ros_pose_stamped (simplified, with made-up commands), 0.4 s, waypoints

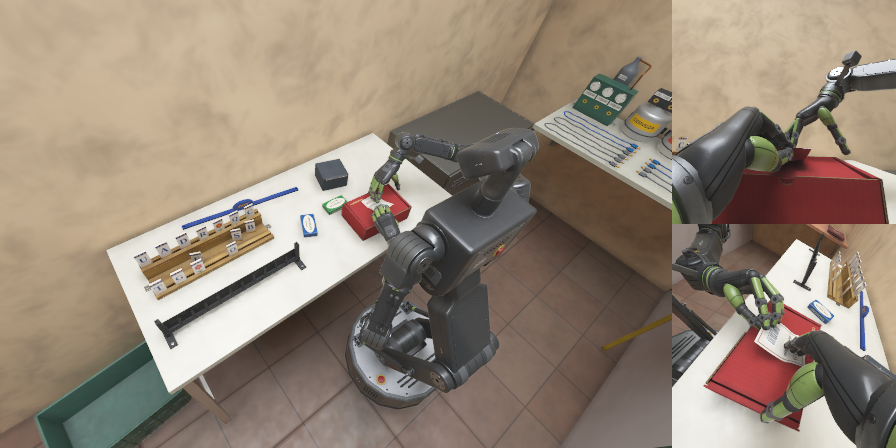R 409 -76 98, -23 -8 -97, -1 100 -8, 96, tips 15 -13 123, 21 104 125, 5 106 125, -11 106 122, -28 104 102. L 343 -12 108, 82 -51 -26, -47 -34 -81, 0, tips 15 -41 124, 21 -51 125, 4 -57 125, -12 -63 121, -27 -58 109. Base. Camera -223 704 1087, 48 -40 -78, -56 -83 8
right_pose: {position: {x: 0.4092, y: -0.0757, z: 0.0984}, orientation: {x: 0.001, y: -0.992, z: 0.041, w: 0.115}}
right_gripper: {position: 0.0960}
right_thumb: {thumb_x: 0.0152, thumb_y: -0.0126, thumb_z: 0.1228}
right_index: {index_x: 0.0213, index_y: 0.1041, index_z: 0.1248}
right_middle: {middle_x: 0.0054, middle_y: 0.1057, middle_z: 0.1249}
right_ring: {ring_x: -0.0111, ring_y: 0.1064, ring_z: 0.1217}
right_little: {little_x: -0.0278, little_y: 0.1039, little_z: 0.1025}
left_pose: {position: {x: 0.3429, y: -0.0120, z: 0.1079}, orientation: {x: -0.566, y: 0.558, z: -0.592, w: 0.134}}
left_gripper: {position: 0.0000}
left_thumb: {thumb_x: 0.0154, thumb_y: -0.0409, thumb_z: 0.1240}
left_index: {index_x: 0.0208, index_y: -0.0508, index_z: 0.1254}
left_middle: {middle_x: 0.0036, middle_y: -0.0569, middle_z: 0.1250}
left_ring: {ring_x: -0.0122, ring_y: -0.0626, ring_z: 0.1211}
left_little: {little_x: -0.0273, little_y: -0.0580, little_z: 0.1089}
base: {forward: 0.0000, left: 0.0000, turn_left: 0.000}

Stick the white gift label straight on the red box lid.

right_pose: {position: {x: 0.4004, y: -0.0766, z: 0.1024}, orientation: {x: 0.000, y: -0.993, z: 0.050, w: 0.105}}
right_thumb: {thumb_x: 0.0148, thumb_y: -0.0122, thumb_z: 0.1226}
right_index: {index_x: 0.0214, index_y: 0.1056, index_z: 0.1244}
right_middle: {middle_x: 0.0039, middle_y: 0.1064, middle_z: 0.1251}
right_ring: {ring_x: -0.0128, ring_y: 0.1070, ring_z: 0.1218}
right_little: {little_x: -0.0279, little_y: 0.1042, little_z: 0.1025}
left_pose: {position: {x: 0.3456, y: -0.0115, z: 0.1034}, orientation: {x: -0.581, y: 0.561, z: -0.577, w: 0.119}}
left_thumb: {thumb_x: 0.0184, thumb_y: -0.0499, thumb_z: 0.1220}
left_index: {index_x: 0.0198, index_y: -0.0424, index_z: 0.1225}
left_middle: {middle_x: 0.0037, middle_y: -0.0555, middle_z: 0.1244}
left_ring: {ring_x: -0.0122, ring_y: -0.0634, ring_z: 0.1211}
left_little: {little_x: -0.0274, little_y: -0.0578, little_z: 0.1089}
